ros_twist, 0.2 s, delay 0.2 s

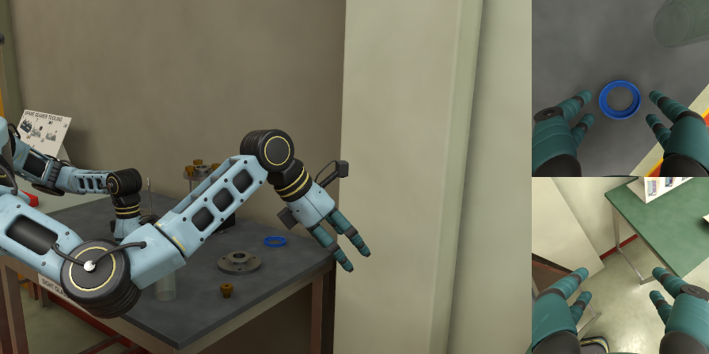R 635 -431 266, 60 -10 -79, -15 -99 0, 84, tips 19 -50 131, 19 50 131, -19 50 131, -19 -50 131. L 373 137 37, 3 -9 -100, -55 -84 6, 75, tips 19 46 131, 19 -45 131, -19 -45 131, -19 45 131. Base. Camera 174 -1127 617, 40 88 -27, 91 -41 0

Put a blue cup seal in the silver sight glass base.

right_twist: {linear: {x: -0.002, y: 0.000, z: 0.001}, angular: {x: 0.00, y: 0.00, z: 0.00}}
right_gripper: {position: 0.084}
right_thumb: {thumb_x: 0.000, thumb_y: 0.000, thumb_z: 0.000}
right_index: {index_x: 0.000, index_y: 0.000, index_z: 0.000}
right_middle: {middle_x: 0.000, middle_y: 0.000, middle_z: 0.000}
right_ring: {ring_x: 0.000, ring_y: 0.000, ring_z: 0.000}
left_twist: {linear: {x: -0.001, y: -0.002, z: -0.025}, angular: {x: 0.01, y: 0.01, z: 0.00}}
left_gripper: {position: 0.075}
left_thumb: {thumb_x: 0.000, thumb_y: 0.000, thumb_z: 0.000}
left_index: {index_x: 0.000, index_y: 0.000, index_z: 0.000}
left_middle: {middle_x: 0.000, middle_y: 0.000, middle_z: 0.000}
left_ring: {ring_x: 0.000, ring_y: 0.000, ring_z: 0.000}
cmd_vel: {linear: {x: 0.000, y: 0.000}, angular: {z: 0.00}}
